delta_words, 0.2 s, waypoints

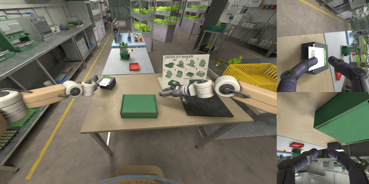R 158 419 431, -56 61 55, -70 0 -71, 19, tips 0 -18 146, 0 18 147. L -323 445 573, -20 46 87, 12 -87 48, 20, tips 0 19 146, 0 -18 147. Base. Head 0 44. Camera 598, 0 70 72, 100 0 0

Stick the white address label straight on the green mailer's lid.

R right 0t500500500i500500500 L down 14 away 2 tipaway 0 open 1i500500500 E499500
